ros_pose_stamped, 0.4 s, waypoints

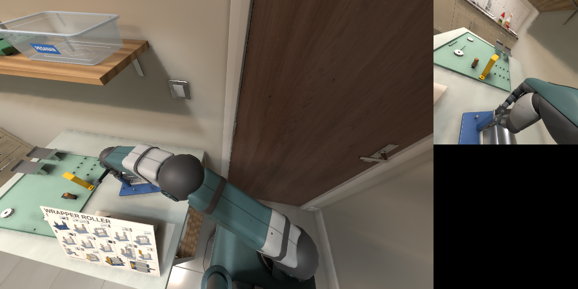R 206 728 159, -9 3 -100, 34 94 0, 7, tips 16 32 124, 15 64 125, 7 45 63. Base. Camera 12 190 803, 59 13 -80, 21 -98 0
pose: {position: {x: 0.2055, y: 0.7275, z: 0.1594}, orientation: {x: -0.173, y: -0.984, z: -0.007, w: 0.046}}
gripper: {position: 0.0071}
thumb: {thumb_x: 0.0163, thumb_y: 0.0323, thumb_z: 0.1238}
index: {index_x: 0.0151, index_y: 0.0642, index_z: 0.1247}
middle: {middle_x: 0.0068, middle_y: 0.0447, middle_z: 0.0630}
base: {forward: 0.0000, left: 0.0000, turn_left: 0.000}

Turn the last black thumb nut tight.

pose: {position: {x: 0.2056, y: 0.7267, z: 0.1589}, orientation: {x: -0.173, y: -0.984, z: -0.007, w: 0.046}}
gripper: {position: 0.0000}
thumb: {thumb_x: 0.0183, thumb_y: 0.0565, thumb_z: 0.1136}
index: {index_x: 0.0201, index_y: 0.0394, index_z: 0.1148}
middle: {middle_x: 0.0067, middle_y: 0.0448, middle_z: 0.0631}
base: {forward: 0.0001, left: 0.0000, turn_left: -0.001}
